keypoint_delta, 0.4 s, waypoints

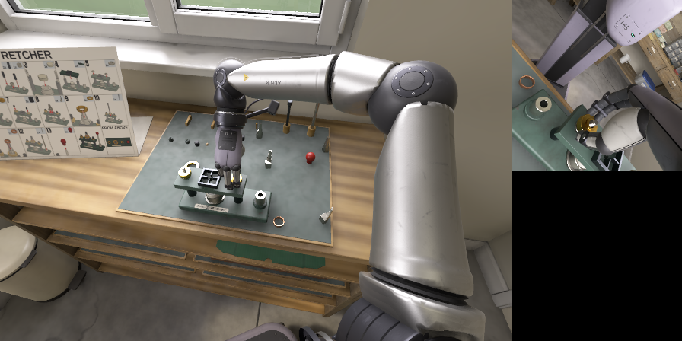R -45 421 317, 0 100 1, -12 1 -99, 21, tips 14 22 105, 20 56 105, 6 56 105, -9 36 47. Base. Head -20 51. Camera 1349, 0 78 62, 100 0 0

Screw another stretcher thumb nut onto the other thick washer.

R499498501522501467483501530t499510497i499495499m500495499r500500500 B500500500 E504500
